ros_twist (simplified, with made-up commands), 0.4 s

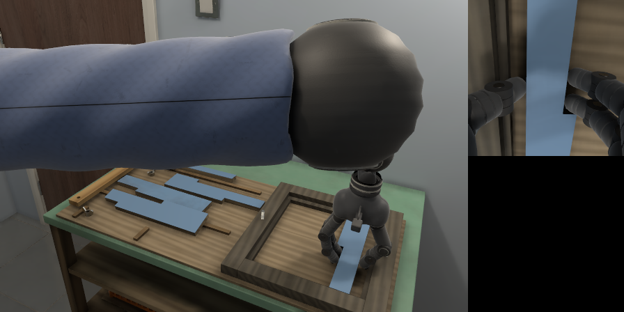R 798 -552 40, 2 2 -100, -33 94 1, 41, tips 0 -32 176, 15 32 178, -15 32 178. Base. Camera 133 -842 648, 63 62 -47, 71 -71 1

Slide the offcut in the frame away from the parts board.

twist: {linear: {x: -0.002, y: 0.002, z: 0.002}, angular: {x: -0.06, y: -0.02, z: 0.00}}
gripper: {position: 0.046}
thumb: {thumb_x: 0.000, thumb_y: -0.003, thumb_z: 0.000}
index: {index_x: 0.000, index_y: 0.000, index_z: 0.000}
middle: {middle_x: 0.000, middle_y: 0.000, middle_z: 0.000}
cmd_vel: {linear: {x: 0.000, y: 0.000}, angular: {z: 0.000}}
